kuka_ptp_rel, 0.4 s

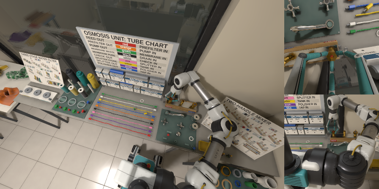R joints 93 24 -84 71 -93 92 170, 638 -42 84, 4 3 -100, 55 83 5, 30, tips 0 -21 199, 19 11 200, -18 12 199. Torso joints 308. Base. Camera 102 19 971, 47 19 -86, 36 -93 0

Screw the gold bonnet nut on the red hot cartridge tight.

PTP_REL {A1 0.06, A2 0.04, A3 -0.27, A4 0.32, A5 -0.10, A6 -0.27, A7 -16.86}
GRIP(35.3)
SET_thumb({thumb_x 0.0, thumb_y -8.4, thumb_z 1.9})
SET_index({index_x 11.8, index_y 6.4, index_z 3.5})
SET_middle({middle_x -11.3, middle_y 8.1, middle_z 2.9})
